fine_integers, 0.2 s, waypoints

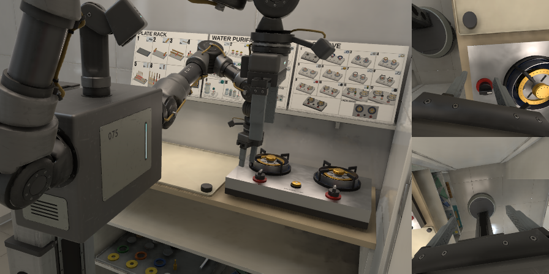R 450 -77 479, 0 0 -100, 0 -100 0, 110. L 303 558 156, -7 3 -100, 38 93 0, 58. Base. Camera 542 -656 631, -31 90 -30, 94 33 5
45016,-7689,47885,-31411,-6,10,11000,30323,55823,15596,-5916,-30131,-237,5788,0,0,0

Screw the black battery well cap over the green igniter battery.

45074,-7656,47917,-31417,-7,-8,11000,24942,56030,13596,-836,-30908,-30,5788,4,-3,1
